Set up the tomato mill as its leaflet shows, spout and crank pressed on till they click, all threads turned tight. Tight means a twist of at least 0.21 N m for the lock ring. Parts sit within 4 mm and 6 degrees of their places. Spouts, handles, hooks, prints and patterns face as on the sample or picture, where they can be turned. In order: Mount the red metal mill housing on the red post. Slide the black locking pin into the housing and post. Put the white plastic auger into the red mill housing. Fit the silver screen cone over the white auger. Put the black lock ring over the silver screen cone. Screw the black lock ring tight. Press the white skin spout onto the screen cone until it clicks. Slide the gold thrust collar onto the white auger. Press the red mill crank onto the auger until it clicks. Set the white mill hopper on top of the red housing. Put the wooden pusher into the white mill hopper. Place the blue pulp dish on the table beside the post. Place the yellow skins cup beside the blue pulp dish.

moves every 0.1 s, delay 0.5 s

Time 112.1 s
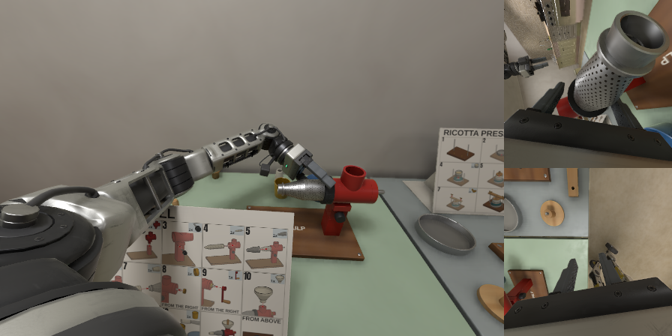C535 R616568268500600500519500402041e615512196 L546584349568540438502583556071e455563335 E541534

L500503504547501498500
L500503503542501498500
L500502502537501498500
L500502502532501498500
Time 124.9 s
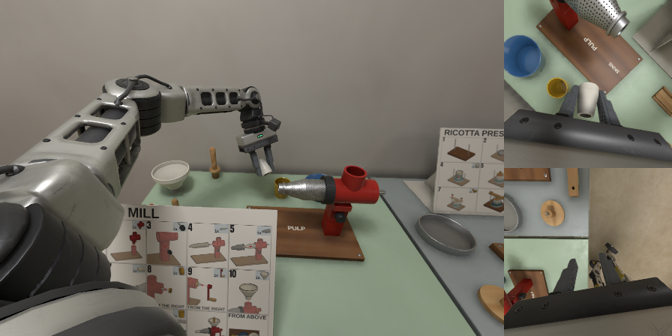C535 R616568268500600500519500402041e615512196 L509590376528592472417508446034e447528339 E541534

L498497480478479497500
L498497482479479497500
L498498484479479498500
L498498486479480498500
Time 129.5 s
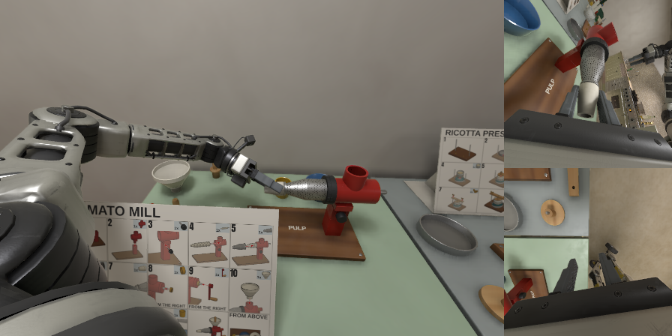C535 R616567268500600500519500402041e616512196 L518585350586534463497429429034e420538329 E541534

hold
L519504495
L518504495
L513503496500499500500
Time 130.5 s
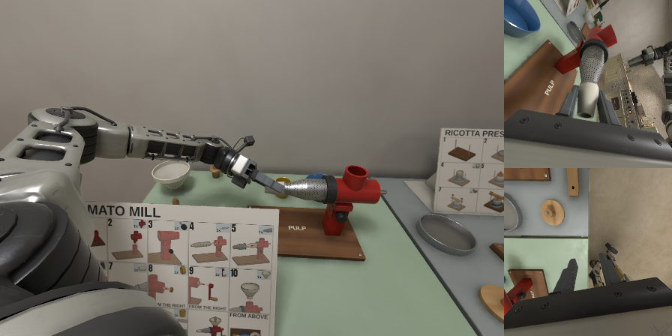C535 R616567268500600500519500402041e616512196 L518585351588532464497430429034e420538328 E541534

hold
hold
L497500500
L499500500
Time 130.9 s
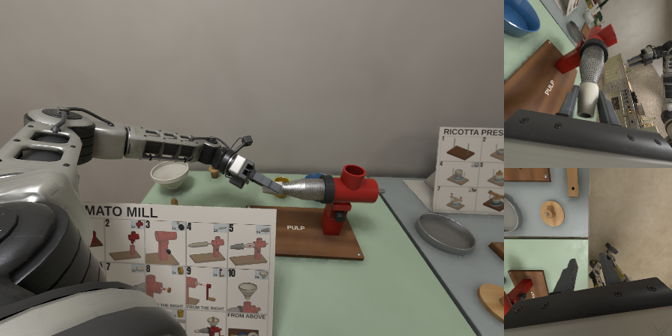C535 R616568268500600500519500402041e615512196 L516585350588532464497430429034e418538328 E541534

hold
R500500499 L499500500
hold
hold
R501494500501504501500 L499500500500500500517
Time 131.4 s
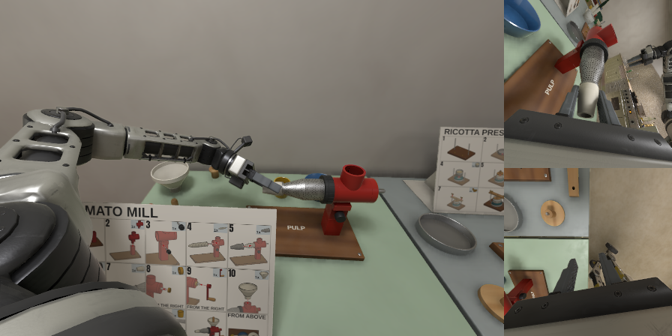C535 R616568268500600500519500402041e615512196 L516585350588532464497430429034e418538327 E541534

R501488500502508503500 L497500501
R502482501503514506500 L490497504
R504479502504519508500 L483493508
R504479502504520508500 L478491510
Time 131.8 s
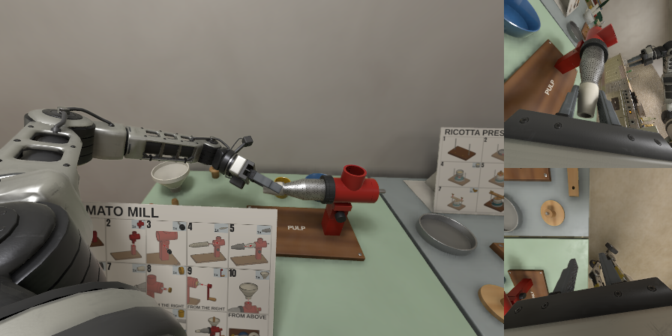C535 R616568268500600500519500402041e615512196 L517585350588532464497430429034e418538328 E541534

R503481502503518507500 L476490510
R503483502502513505500 L477489512
R503487501502509503500 L479488514
R502494500 L485483519
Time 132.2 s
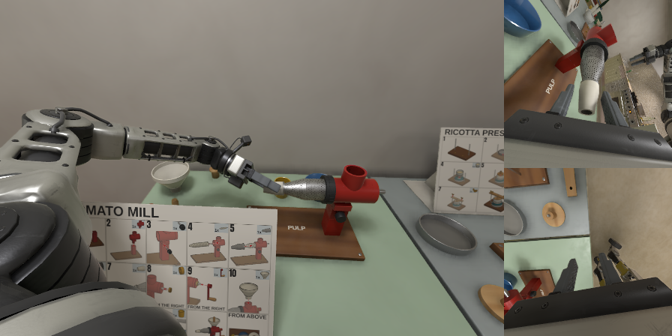C535 R616563268495600503507503400041e615511194 L515585351588532464497430429051e417538327 E541534

R501498500 L492476523
L493472525
L491472524
L491476520
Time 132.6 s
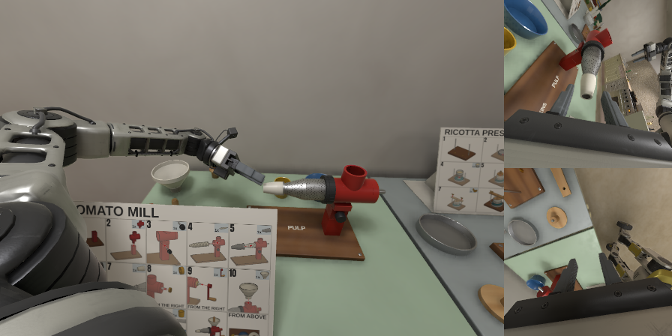C535 R618554269487599510480507402041e615510193 L505580356588532464497430429051e413537324 E541534

L494482515
L497491508
hold
hold
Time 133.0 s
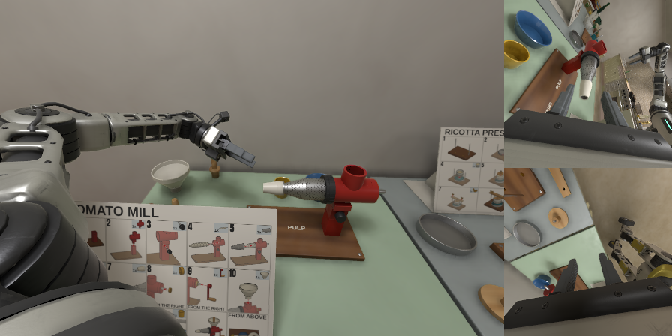C535 R619552269486598512476508403041e615510192 L499571365588532464497430429051e414536325 E541534

hold
L500500500 B500500503
B500500509
B500500516
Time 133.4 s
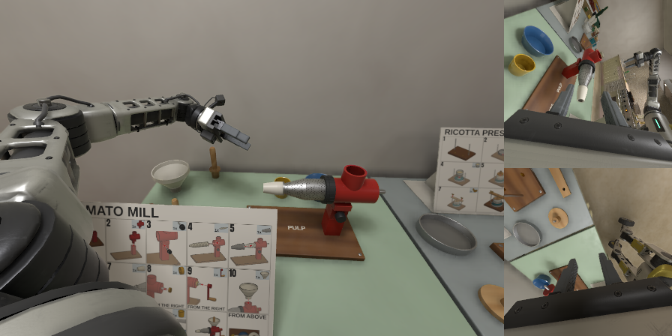C535 R619552269486598512476508403041e615510192 L496563372588532464497430429051e417535327 E541534

B500500522
L499500500 B500500527
B500500533
B500500539
R499500501 B500500544
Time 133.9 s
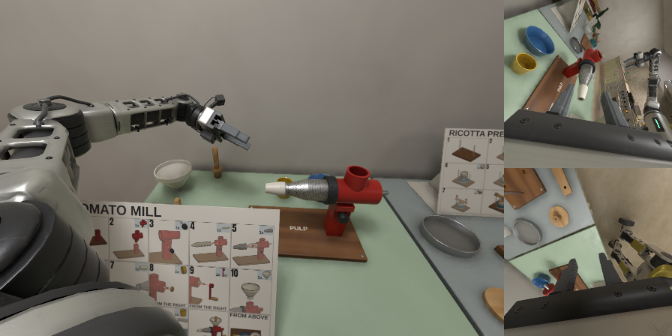C535 R619552269486598512476508403041e614510191 L496563372588532464497430429051e418535327 E541534

B500500549
L499500500 B500500555
B500500560
B500500563
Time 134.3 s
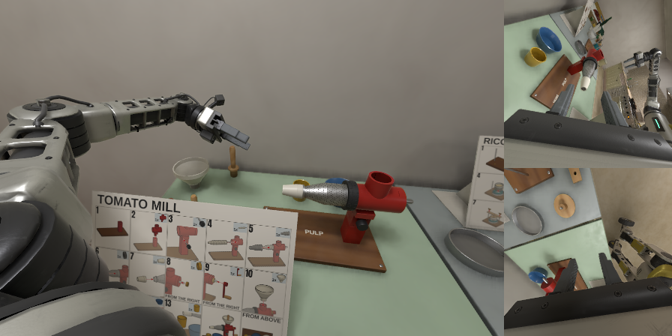C535 R619552269486598512476508403041e614510190 L496563372588532464497430429051e418535328 E541534

B500500567
B500500571
R500500501 B500500574
B500500576
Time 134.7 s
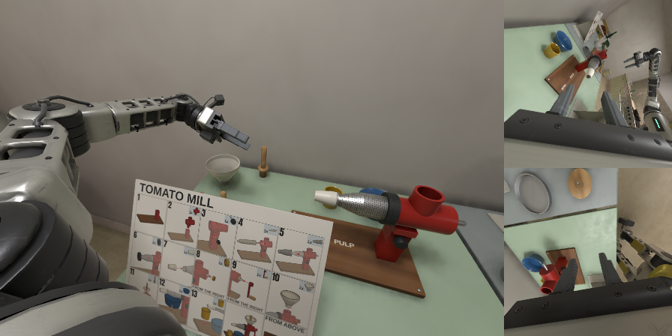C535 R618552269486598512476508403041e615510192 L496563372588532464497430429051e417535327 E541534

B500500579
B500500581
L499500500 B500500582
B500500583
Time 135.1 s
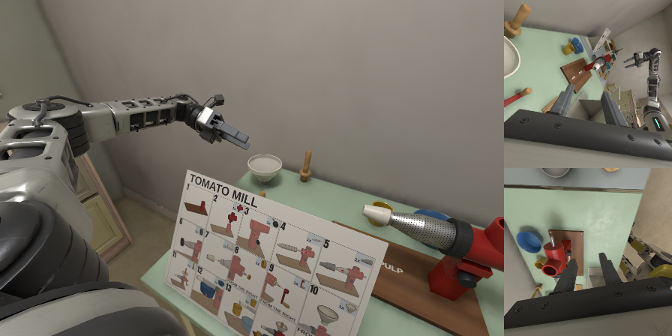C535 R618552269486598512476508403041e614510189 L496563372588532464497430429051e420535329 E541534

B500500583
B500500583
B500500583
B500500582
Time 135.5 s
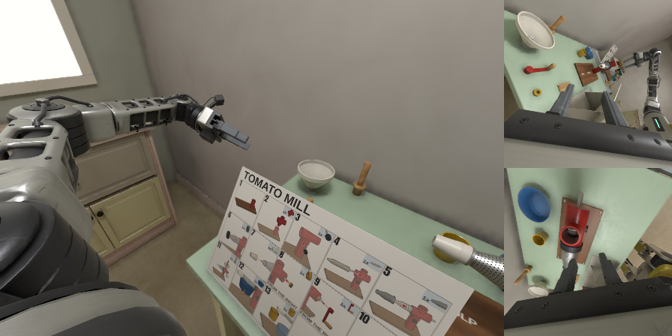C535 R618552269486598512476508403041e614510189 L496563372588532464497430429051e420535329 E541534

B500500580
B500500578
B500500576
B500500573
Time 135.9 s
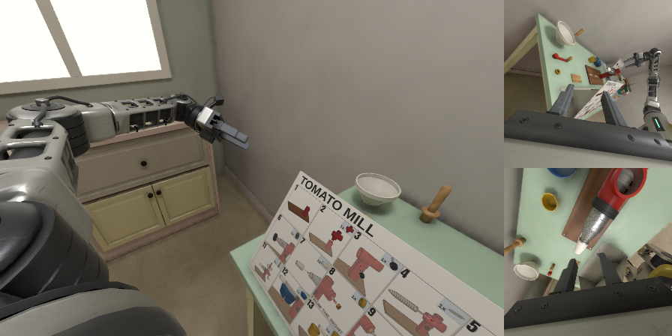C535 R618552269486598511476508403041e615510193 L496563372588532464497430429051e417535327 E541534

B500500570
B500500567
L501500500 B500500562
R500500499 B500500558
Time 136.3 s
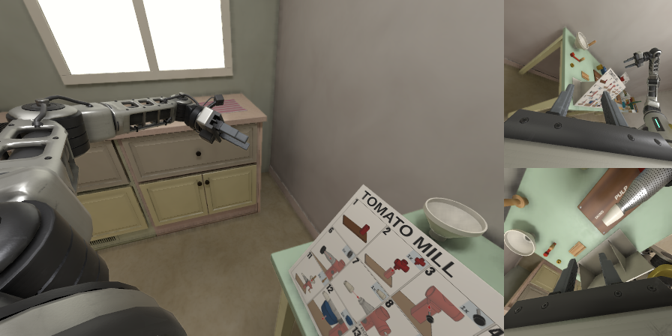C535 R618552269486598511476508403041e615510193 L496563372588532464497430429051e417535327 E541534

B500500553
B500500548
B500500543
B500500538
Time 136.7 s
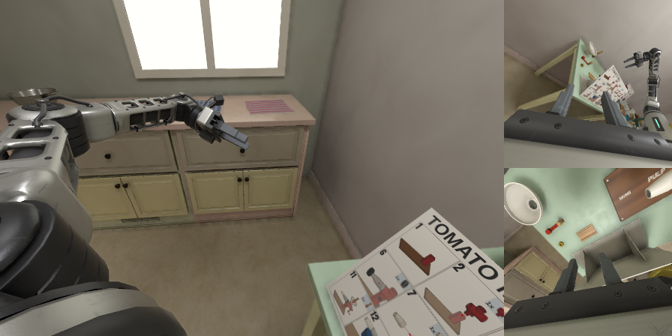C535 R618552269486598511476508403041e614510190 L496563372588532464497430429051e419535328 E541534

L501500500 B500500532
B500500526
B500500520
R500500499 B500500513
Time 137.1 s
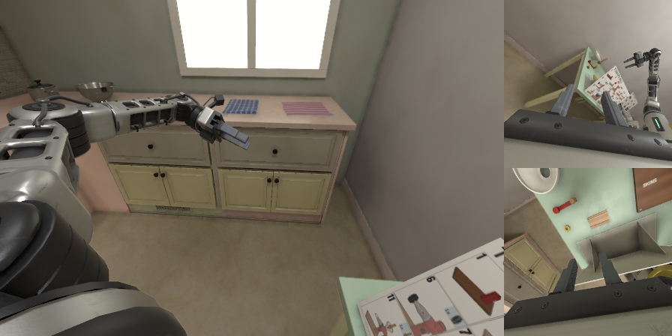C535 R618552269486598512476508403041e614510190 L496563372588532464497430429051e419535328 E541534

R501500499 L501500499 B500500507
R501500499
hold
hold
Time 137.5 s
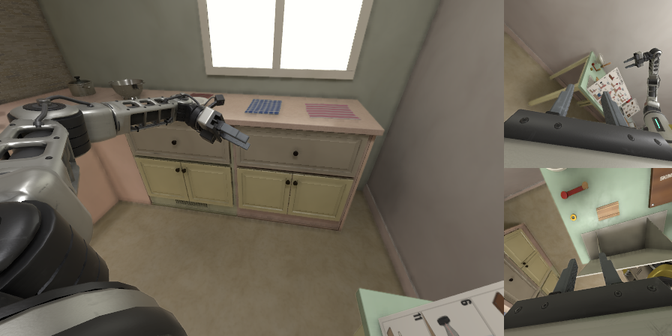C535 R618552269486598512476508403041e615510192 L496563372588532464497430429051e418535327 E541534

hold
E499500
E489500
E468500
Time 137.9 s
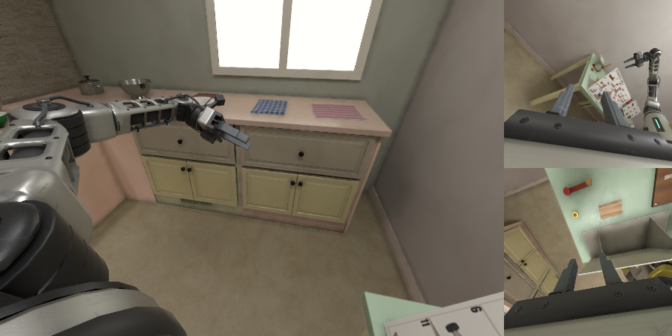C535 R619552269486598512476508403041e615510192 L496563371588532464497430429051e417535327 E541534

E441500
E412500
E385500
E363500
E347500
E337500
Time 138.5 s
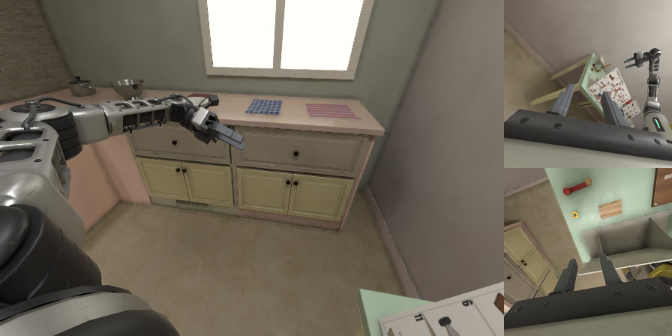C535 R616552274485598511481508402041e616510197 L490563371589532468500430429051e412535323 E538534

E334500
E339500
E351500
E369500
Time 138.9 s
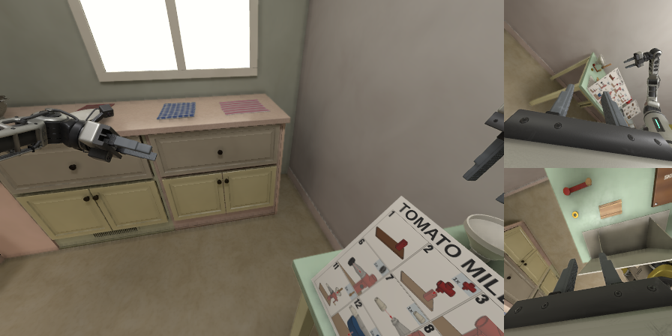C535 R585552320482598503526508404041e618510251 L428563352594532510531430436051e380535275 E512534

E392500
E420500
E451500
hold
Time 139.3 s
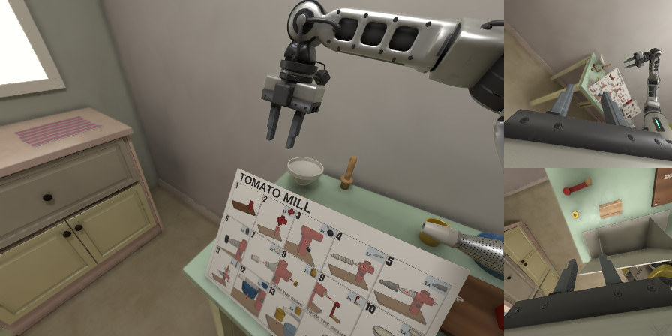C535 R503552353484598491583508444041e574510323 L364563274564532570566430473051e379535184 E471534

hold
hold
hold
hold
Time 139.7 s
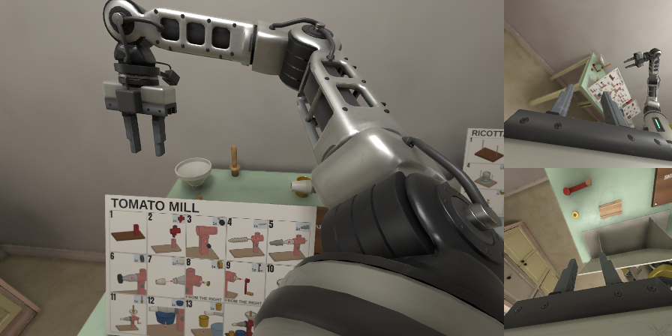C535 R441552338491598484599508492041e517510346 L359563201521532592571430508051e416535130 E442534

hold
R499504502499503500500
R498511504497507501500
R496522506495511501500
R495532508494514501509
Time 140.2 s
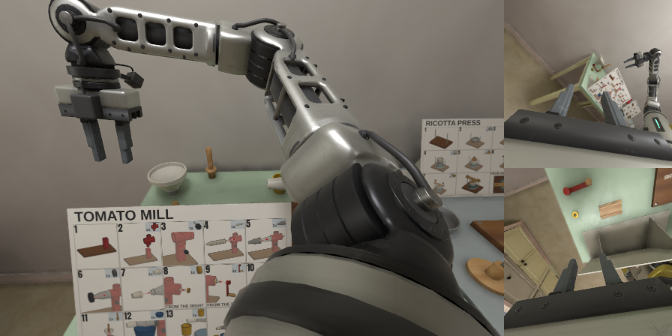C535 R432552333492598483600508501041e507510347 L362563189513532594570430514051e425535123 E437534

R494540510493517502500
R493545511492520502500
R492547512491521502500
R492546512492521503500e505517504
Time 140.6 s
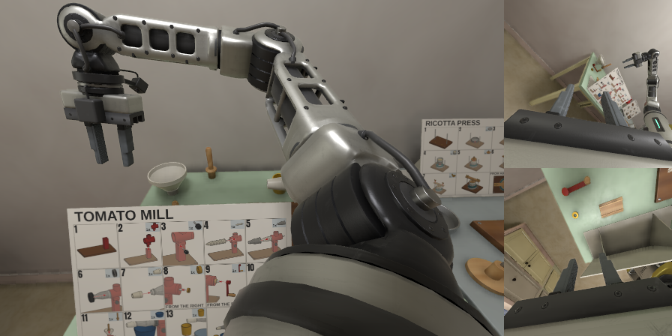C535 R431556334490598481599509493041e508511348 L362563189513532594570430514051e425535123 E437534

R493546512492520503500e504515503
R493546512492520503500
R492546512492520502500
R492544511492518502500
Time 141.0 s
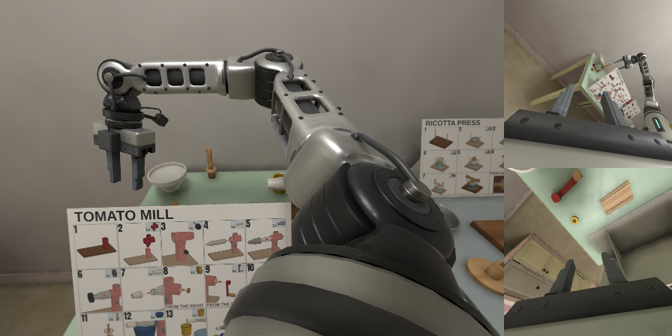C535 R428574338482595474593508465050e510520351 L362563189513532594570430514051e425535123 E437534

R491539508494515502500
R491534504495512502500
R492525500497507501500
R494517497
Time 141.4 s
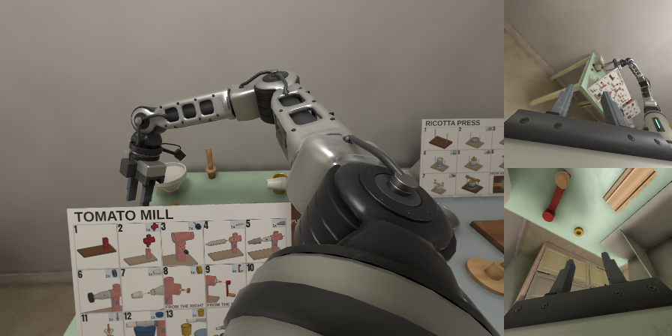C535 R425595343470590470578505437050e512528352 L362563189513532594570430514051e425535123 E437534

R496509497
R498504498
hold
hold
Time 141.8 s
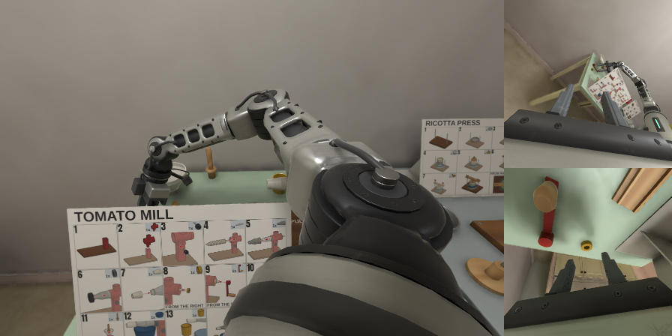C535 R421612346461587468563500422050e509536352 L362563189513532594570430514051e425535123 E437534

hold
R497505499
R495511497
R494514495
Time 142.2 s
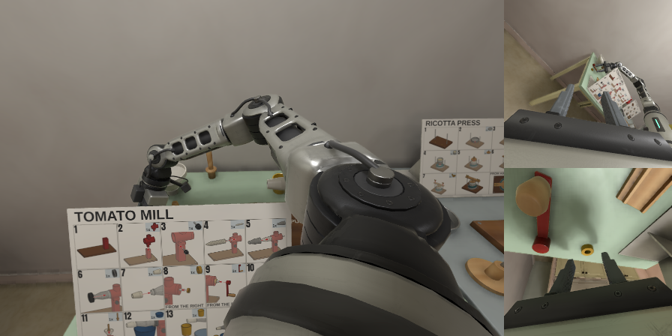C535 R420615345461586469562500422050e506539352 L362563189513532594570430514051e425535123 E437534

R493514495
R494512496
R496510496
R498506498
hold
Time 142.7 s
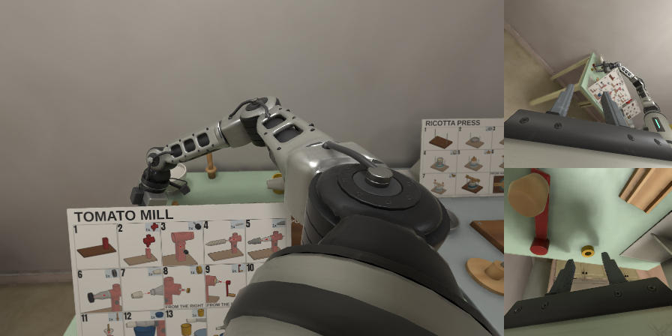C535 R419617344461587469562500422050e505540351 L362563189513532594570430514051e425535123 E437534

hold
R500500500500500500460
R500500500500500500460
R500500500500500500460
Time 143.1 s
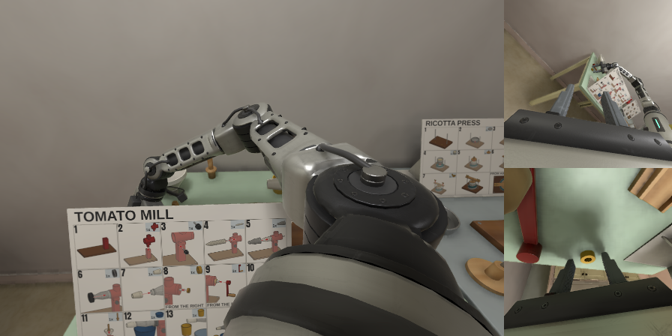C535 R416623343461587469562500422050e501543350 L362563189513532594570430514051e425535123 E437534

hold
hold
hold
R500493500499502499500
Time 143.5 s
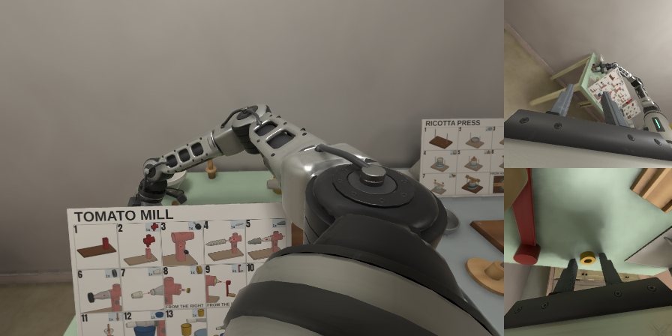C535 R416623342461587469562500422026e501543350 L362563189513532594570430514051e425535123 E437534

R501486501498505498500
R504483502496510495500
R508482504493516492500e503484503
R512480506490520490500
R517478509489523489500
R522477512488524488500
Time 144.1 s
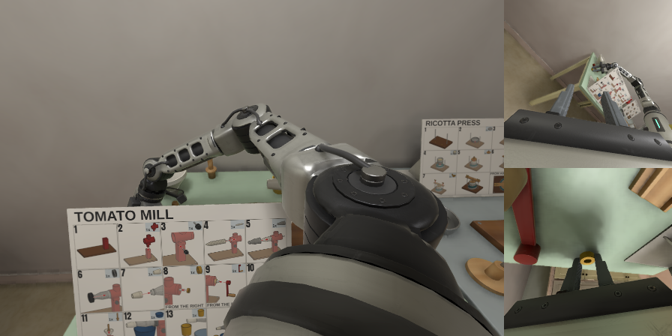C535 R416622342461587469561499421025e501543350 L362563189513532594570430514051e425535123 E437534

R527477514488525489500
R531476516488525490500
R535475517487524490500
R539475518487524491500
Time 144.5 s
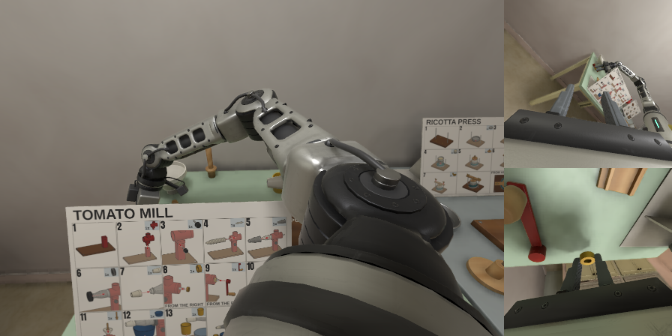C535 R419613344464588468541485410025e504535351 L362562189513532594570430514051e425535123 E437534

R541476519487524491500
R543477518488523492500
R544478517488522493500e542503493
R544479515488522494500
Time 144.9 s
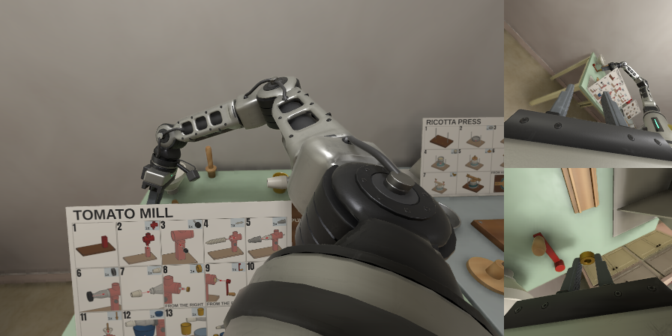C535 R431603350466588466502465406025e516530353 L362562189513532594570430514051e425535123 E437534

R545479514489521494500
R546480513489520495500
R546480511489519495500
R547481510489519496500
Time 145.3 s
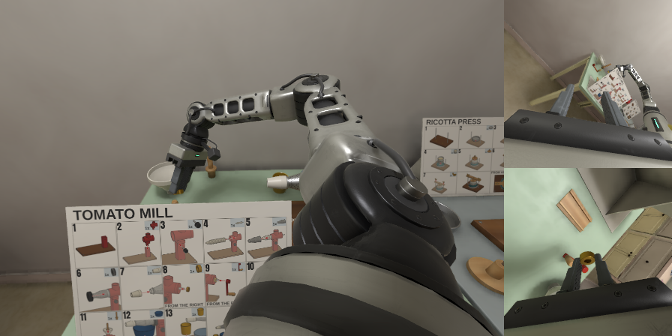C535 R449592359464585462464450421025e534530352 L362562189513532594570430514051e425535123 E437534

R548482508490518496500
R549483506490517497500
R549483505490517497500
R549484504491517497500e521517479
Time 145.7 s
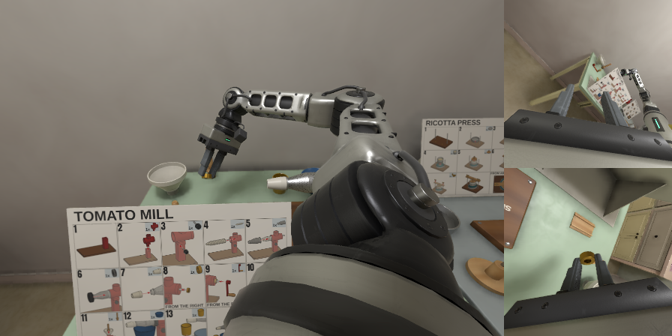C535 R469583365458582460437443447025e552536347 L362562189513532594570430514051e425535123 E437534

R549486503491517498500e520510480
R549486502490516499500e523498477
R550487501491516499500e524488477
R550487500491516499500e524482475
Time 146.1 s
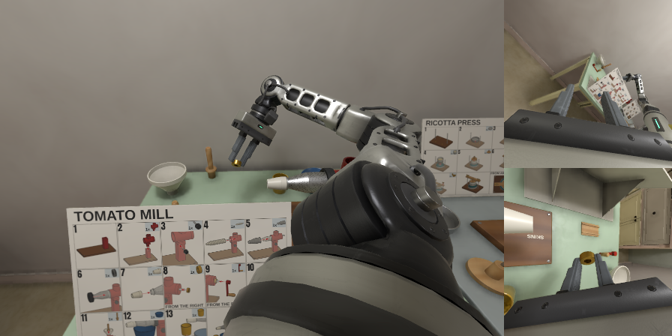C535 R490575369451578460423440477025e566545339 L362562189513532594570430514051e425535123 E437534

R550488499491516499500e522478475
R550489499491516500500e519475476
R550491498491516500500e516471477 Le500501500
R550492497491517501500e512475478 Le500500500
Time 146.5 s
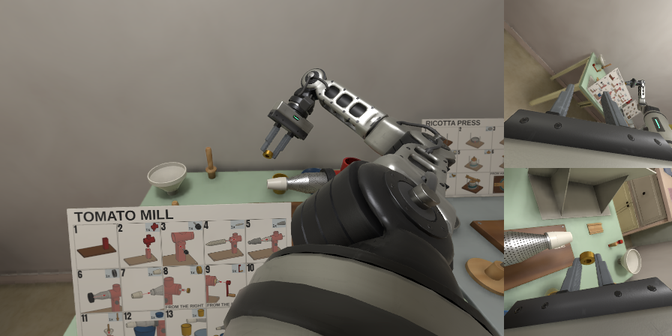C535 R512569370444574463419442507025e576549330 L362563189513532594570430514051e425535123 E437534

R550493496490517501500
R550497495490517502500e507490485
R550501495490518502500e505488486
R550505493489520502500e505495488
